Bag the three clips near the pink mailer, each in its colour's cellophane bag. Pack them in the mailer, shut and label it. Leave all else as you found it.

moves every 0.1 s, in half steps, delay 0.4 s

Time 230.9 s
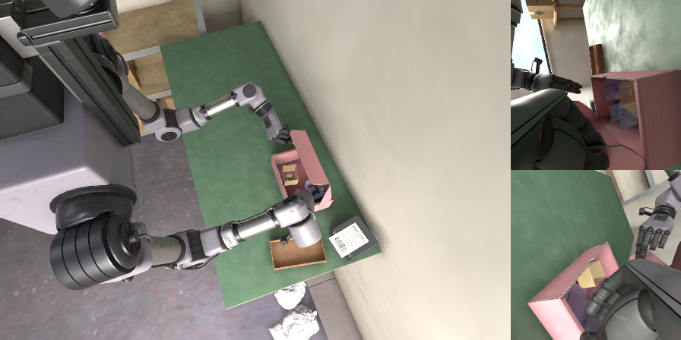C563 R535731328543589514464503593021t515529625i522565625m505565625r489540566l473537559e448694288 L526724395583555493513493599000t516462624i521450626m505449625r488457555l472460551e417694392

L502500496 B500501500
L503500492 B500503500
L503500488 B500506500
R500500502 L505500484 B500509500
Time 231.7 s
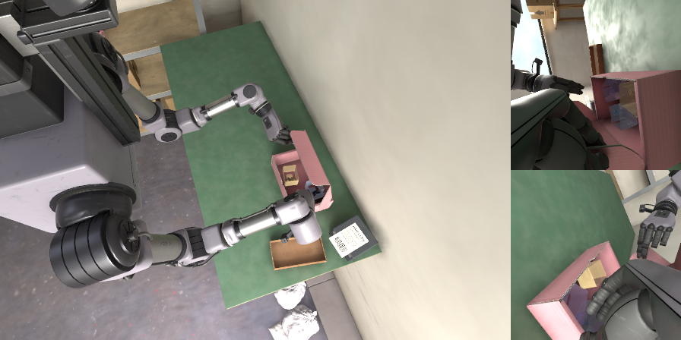C563 R535732329542590513464503593021t515529625i522565625m505565625r489540566l473537559e448694290 L526724394583555493513493599000t515462624i521450626m505449625r488457555l472460551e417694392

L508498472 B500515500
L508500472 B500514500
L508500474 B500514500
L508500474 B500513500
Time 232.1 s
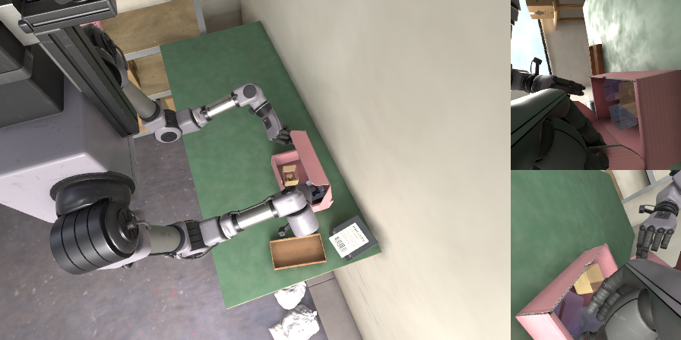C563 R533732334542590513464503593021t515529625i522565625m505565625r489540566l473537559e446694295 L526724395583555493513493599000t515462624i521450626m505449625r488457555l472460551e417695392

L508498478 B500511500
L505498482 B500509500
L505500486 B500507500
L503500492 B500505500
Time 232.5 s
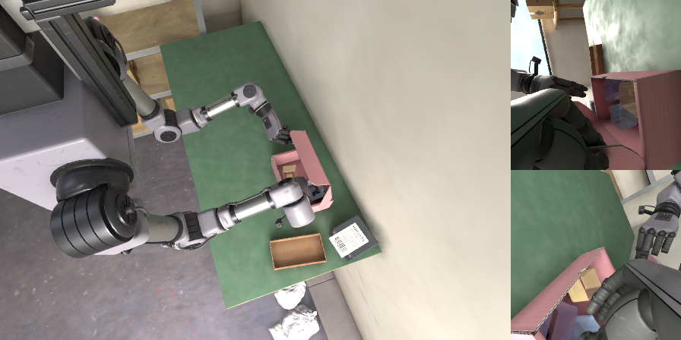C563 R531732340542590513464503593021t515529625i522565625m505565625r489540566l473537559e444694301 L526724395583555493513493599000t515462624i521450626m505449625r488457555l472460551e417694392

L502500496
hold
hold
hold
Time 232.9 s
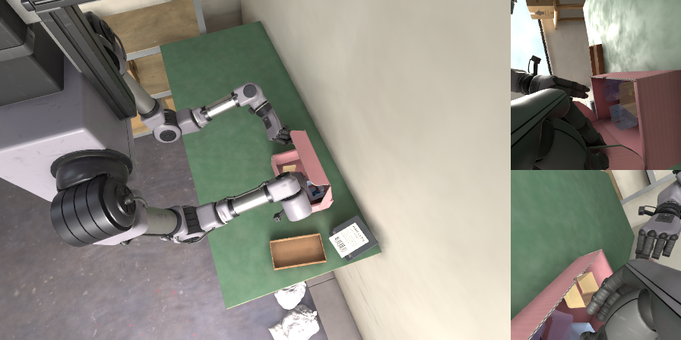C563 R530732345542590513464503593021t515529625i522565625m505565625r489540566l473537559e443694305 L526724395583555493513493599000t515462624i521450626m505449625r488457555l472460551e417694392

hold
R502508500t500504500i500497500m500497500
R506518500t500506500i500495500m500495500
R510530501t500506500m500495500
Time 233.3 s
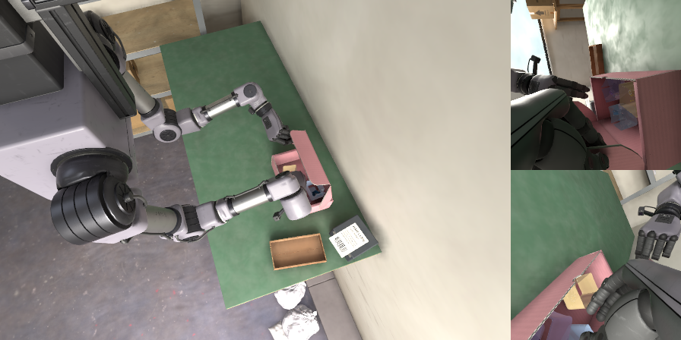C563 R530732345542590513464503593021t515529625i522565625m505565625r489540566l473537559e443694306 L526724395583555493513493599000t515462624i521450626m505449625r488457555l472460551e417694392

R512538501t500506500i500495500m500495500
R510540501t500506500i500495500m500495500
R510538501t500506500i500495500m500495500
R508536499t500506500i499495500m500494500
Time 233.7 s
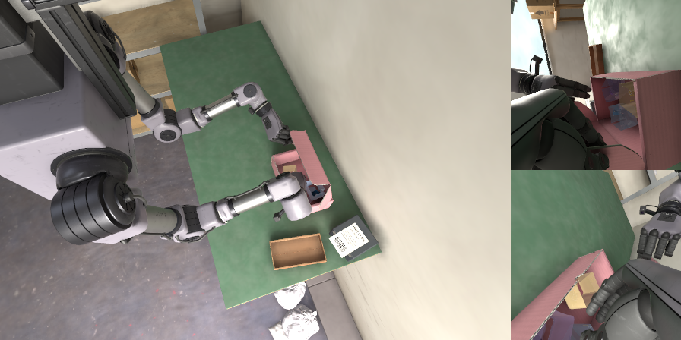C563 R530734345541590513464503593016t515532625i522562625m505562625r489540566l473537559e444694305 L526724395583555493513493599000t515462624i521450626m505449625r488457555l472460551e417694392

R504530498i499495500m500494500
R502528500t500505498i500498499m500498499
R500526502t501512496i500494498m500496498r500500498l500500499
R500522504t501511496i500494498m500496498r500500497l500500497
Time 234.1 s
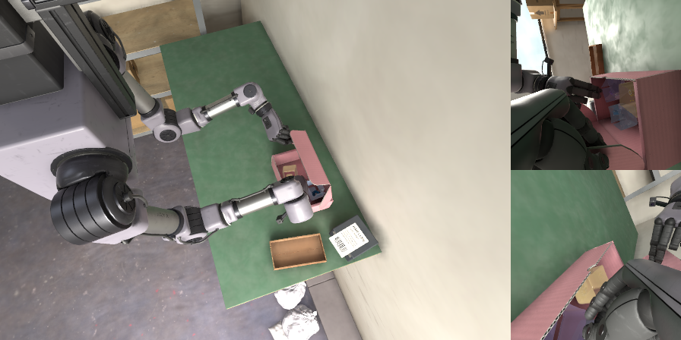C563 R533742345541590513464503593003t515539625i521556625m505556626r489540566l473537559e446694304 L526724395583555493513493599000t515462624i521450626m505449625r488457555l472460551e417694392

R499516508t501505498i500496499m500498499r500500497
R501508512t501508498i500495499m500497499r500500497
R501504514t502516495i499491497m500494497r500500497l500501498
R499502514t503522491i499489495m500491495r500500497l500500498
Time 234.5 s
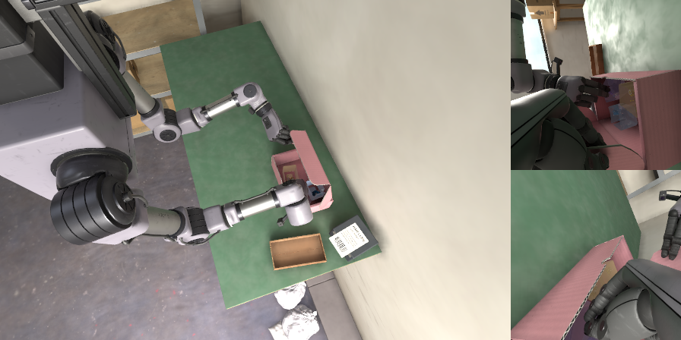C563 R533749345542590513464503593000t515543624i521553625m505552625r489540566l473537559e447693304 L526724395583555493513493599000t515462624i521450626m505449625r488457555l472460551e417694392

R499500516i499488495r500500497l500500498
R499500516m500491495r500501497l500501498
R501500514l500501498
R499500512r500501498l500501498
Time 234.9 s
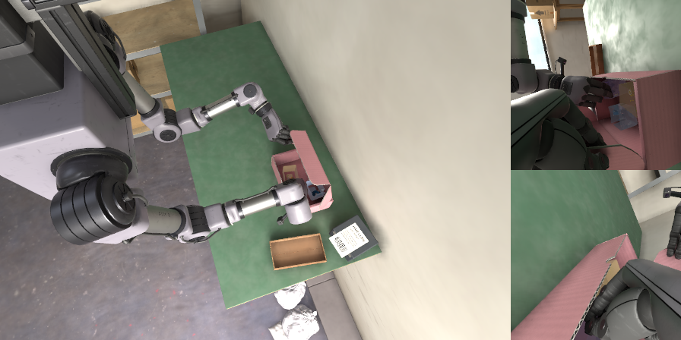C563 R533751348542590513464503593000t515544624i521553626m505551625r489540562l473538556e448693305 L526724395583555493513493599000t515462624i521450626m505449625r488457555l472460551e417694392

R499500508r500501498l500501498
R500498500
R502496494r500501499l500501499
R501490492
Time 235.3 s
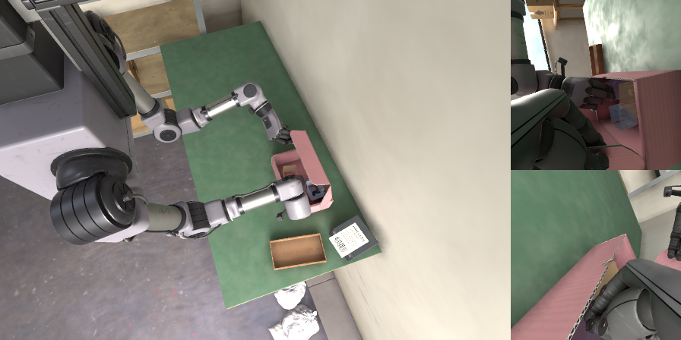C563 R533751351542590513464503593000t514546624i521554626m505550625r488541558l473539553e448692308 L526724395583555493513493599000t515462624i521450626m505449625r488457555l472460551e417694392

R501482490r500501500
R499472490
R499466488t501507497i499493497m500496498
R497460486t501502498i500496498m500498499r500500499l500501499
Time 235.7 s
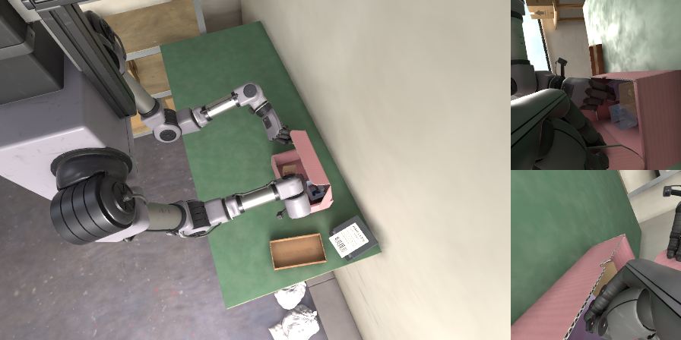C563 R533751351542590513464503593000t514546624i521553626m505550625r488542556l472540551e448692308 L526724395583555493513493599000t515462624i521450626m505449625r488457555l472460551e417694392

R495456480t500499499i500498499m500500501r500499502l500500501
R494454472500498498500t501502498i500497499m500499500r500498504l500499503
R494454466500496496500m500499500
R495456452505492490500l500499503
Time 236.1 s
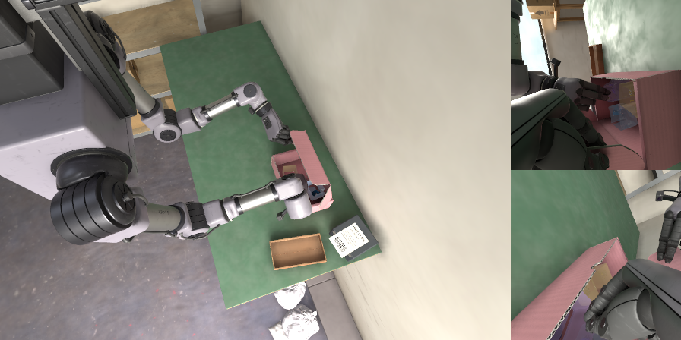C563 R533745349542590513464503593000t514546624i521553626m505551625r488543556l472540551e447693307 L526724395583555493513493599000t515462624i521450626m505449625r488457555l472460551e417694392

R498456438507488486500t500504499r500500501
R497460428507486484500
R499458428509482481500
R505460434512478475500
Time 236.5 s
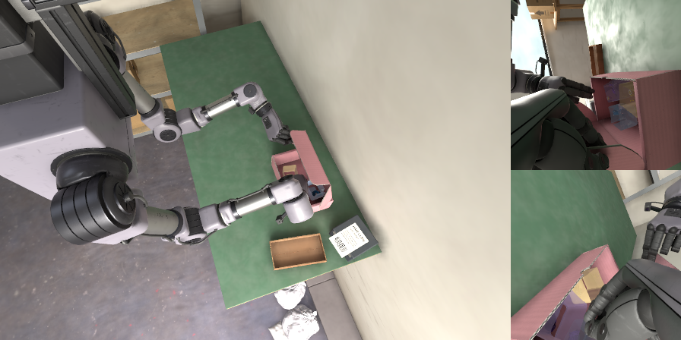C563 R532735343543589513463504593000t515543624i521553625m505550625r488541559l472539553e445694303 L526724395583555493513493599000t515462624i521450626m505449625r488457555l472460551e417694392

R510462443512474471500
R517466457514470467500
R524470470516468465500
R521478481514474471500
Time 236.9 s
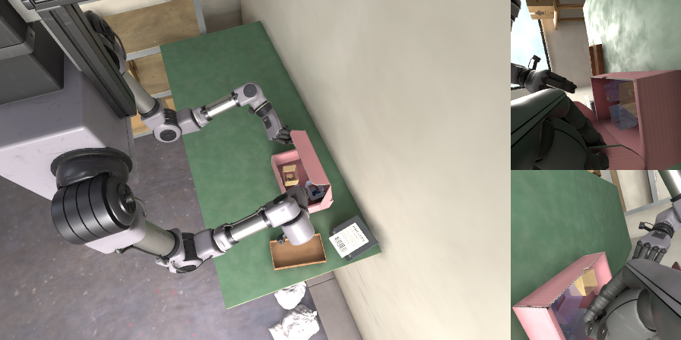C563 R532725329552582523454504589000t514543624i521553625m505550625r488541560l473539555e443695282 L526724395583555493513493599000t515462624i521450626m505449625r488457555l472460551e417694392

R515484489510482479500
R506492496505490488500
hold
hold
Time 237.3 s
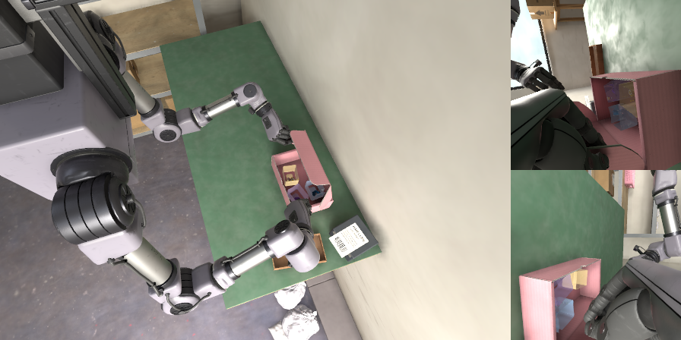C563 R535717320563565544437509577000t514543624i521553625m505550625r488541560l473539555e446689259 L526724395583555493513493599000t515462624i521450626m505449625r488457555l472460551e417694392

Rm500499499
hold
R500502502i500498500 L498500504 B500499500
R497502508 L495500508 B501496500
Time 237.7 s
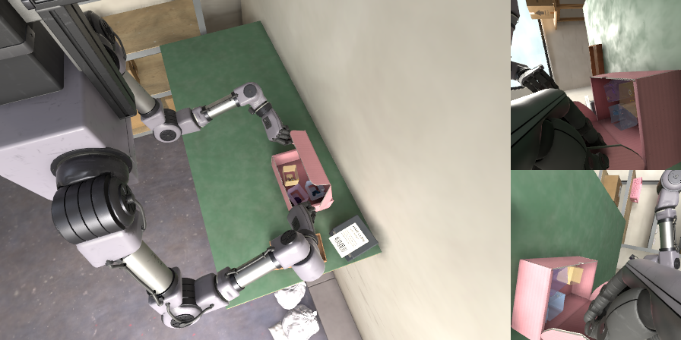C563 R537714319565556552431512572000t514543624i521553625m505550625r488541560l473539555e448687254 L526724395583555493513493599000t515462624i521450626m505449625r488457555l472460551e417694392

R493500512 L493500512 B501493500
R493498516 L493500516 B502491500
R489500519 L489500519 B502489499
R488500523 L488500523 B503488499
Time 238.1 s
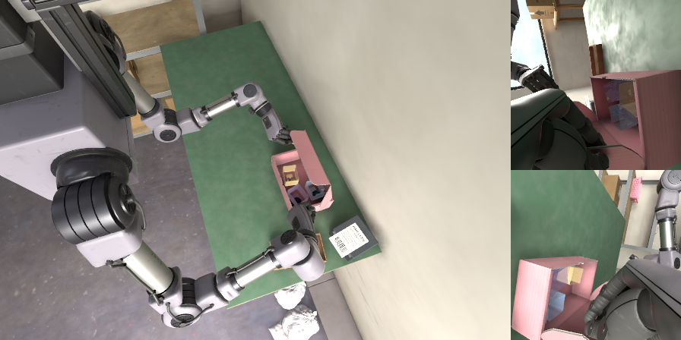C563 R537714319564556552431512572000t514543624i521553626m505550625r488541560l473539555e448687254 L526724395583555493513493599000t515462624i521450626m505449625r488457555l472460551e417694392

R486500523 L486500523 B503486499
R486500527 L486500525 B503485500
R486500525 L486498525 B503486500
R486500527 L486500527 B503486500
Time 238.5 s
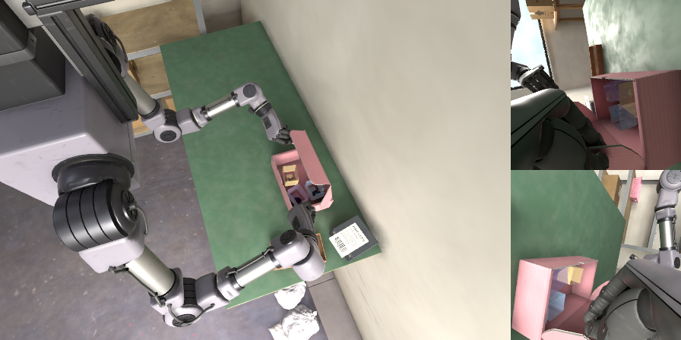C563 R537714319565556552432512572000t514543624i521553626m505550625r488541560l473539555e448689255 L526724395583555493513493599000t515462624i521450626m505449625r488457555l472460551e417694392

R488500525 L488500525 B502487499
R490500521 L488500521 B502488499
R491500517500498500500 L489500517 B502490500
R493500516 L493500516 B502492500
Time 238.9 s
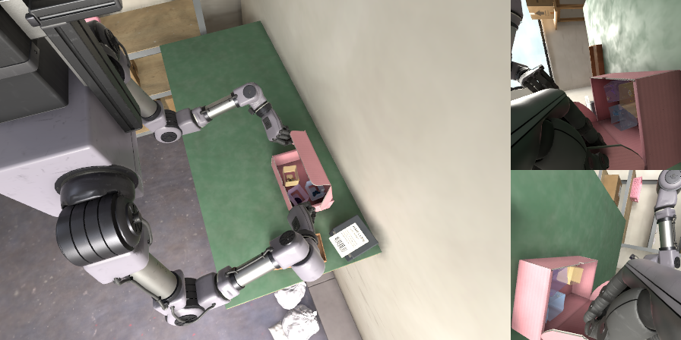C563 R537714319565556552432512572000t514543624i521553626m505550625r488541560l473539555e448692255 L526724395583555493513493599000t515462624i521450626m505449625r488457555l472460551e417695392

R495498510i500497499 L495500510 B501494500
R498500506 L498500506
L498500502
hold
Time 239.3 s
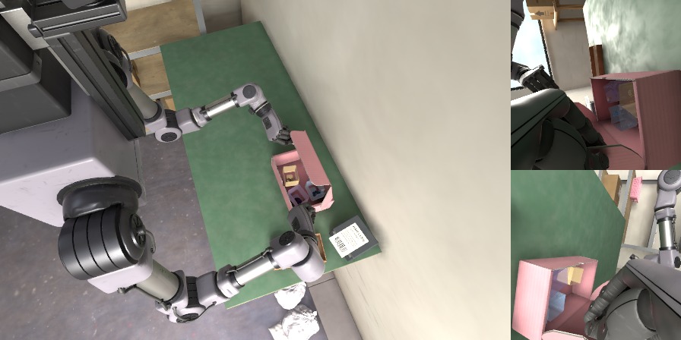C563 R537715318564556552431512572000t514543624i521553626m505550625r488541560l473539555e448694256 L526724395583555493513493599000t515462624i521450626m505449625r488457555l472460551e417695392

hold
hold
R508500499500498500500t500503499i500499499m500500499r500500501
R516498499500496502500t500495500i501506500m500507500r500499503l500499502
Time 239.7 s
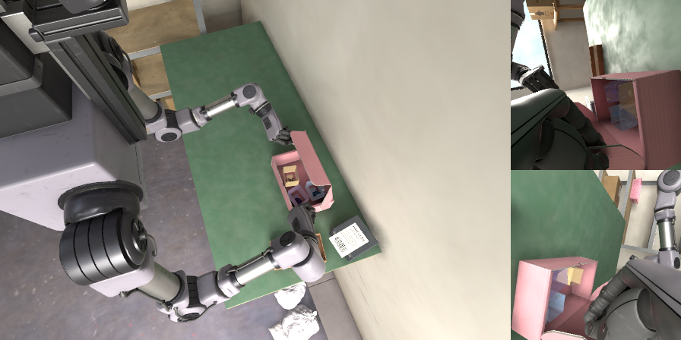C563 R537714319564556552431512572000t514543624i521552626m505550625r488541560l473539555e449694257 L526724395583555493513493599000t515462624i521450626m505449625r488457555l472460551e417695393

R516500501t500485501i501513501m500515501r500499505l500499504
R508504505t500481501i501514501m500513501r500499505l500499504
R504506506t500486500i501512499m500512500
R506506506i501506499m500506500
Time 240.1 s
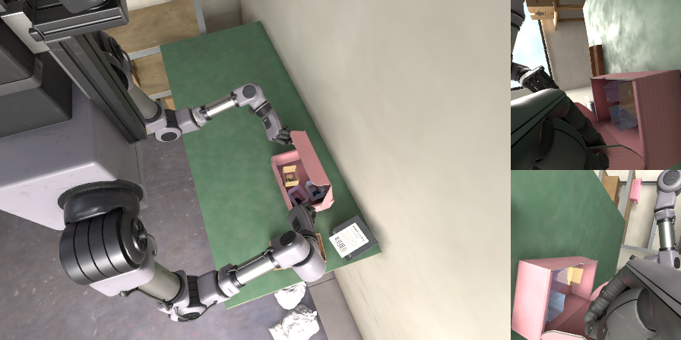C563 R538714319564556553431512571000t514543624i521553626m505551625r488541560l473539555e449694257 L526724395583555493513493599000t515462624i521450626m505449625r488457555l472460551e417695393

R508508507t501499500
R507510509
R511510511
R515512515
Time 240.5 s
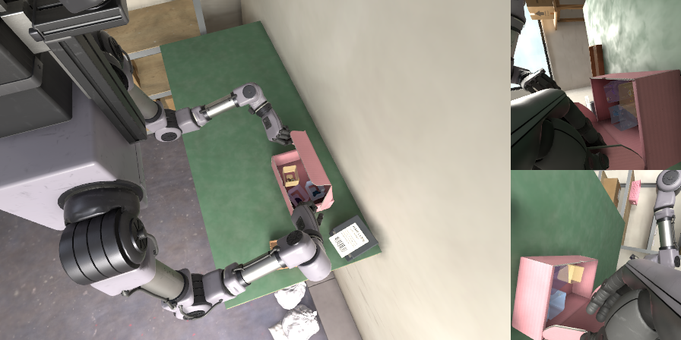C563 R540715319563557553430512570025t514526625i522567626m505565625r489540566l473538559e452694258 L526724395583555493513493599000t515462624i521450626m505449625r488457555l472460551e417695393

R517516517
R517518519
R517518517
R517516517
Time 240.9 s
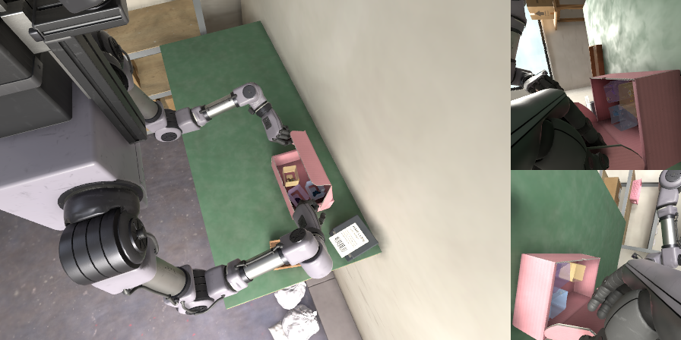C563 R542717321563557553430512570029t515525624i522569626m505569625r489540566l473538559e454694261 L526724395583555493513493599000t515462624i521450626m505449625r488457555l472460551e417695393

R515514515
R511512511 Lt501482493i499513494m500507496
R508508507
R504504504
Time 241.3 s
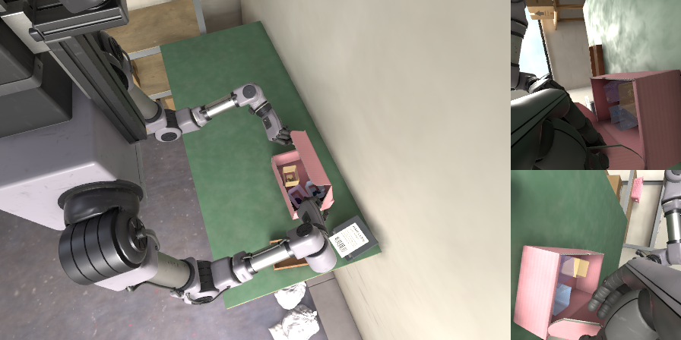C563 R546721325563557553430512570029t515525625i522569626m505569625r489540566l473538559e456694267 L526724395583555493513493599000t515462624i521450626m505449625r488457555l472460551e417695393

R502502502
hold
hold
Rt500503500i500498500m500498500
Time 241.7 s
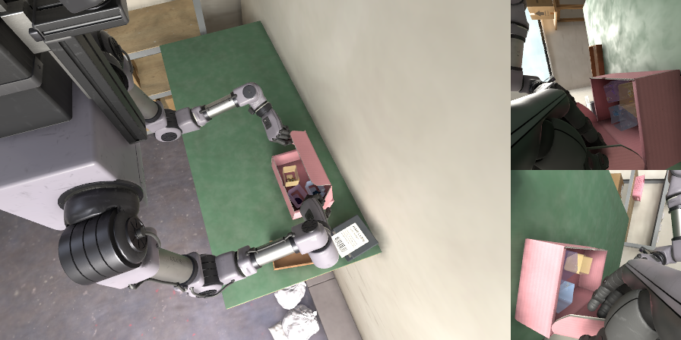C563 R549723328563557553430512570029t515525625i522569626m505569625r489540566l473538559e459694270 L526724395583555493513493599000t515462624i521450625m505449625r488457555l472460551e417695393

Rt500506500i499494500m500495500
hold
Rt500505500i499494500m500495500
Rt500504500i499494500m500495500
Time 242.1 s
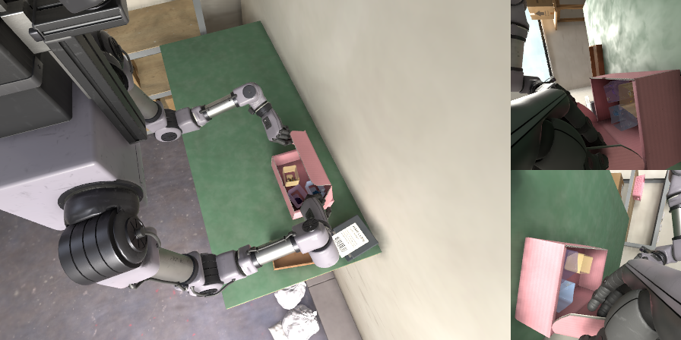C563 R549724328563557553430512570029t515525625i522569626m505569625r489540566l473538559e459694271 L526724395583555493513493599000t514462624i521450625m505449625r488457555l472460551e417695393

Rt500504500i499494500m500495500
Rt500505500i499494500m500495500
Rt500505500i499494500m500495500
Rt500505500i499494500m500495500
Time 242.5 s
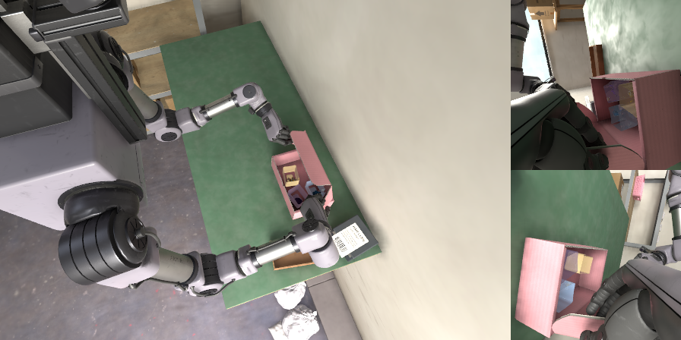C563 R549724328563557553430512570018t515531625i522563626m505564625r489540566l473538559e459694271 L526724395583555493513493599000t514462624i521450625m505449625r488457555l472460551e417695393

Rt500505500i500495500m500495500
Ri500496499m500497500
Rt501508497i500495498m500497498r500500499
Rt502515494i499492497m500494496r500500497l500500498
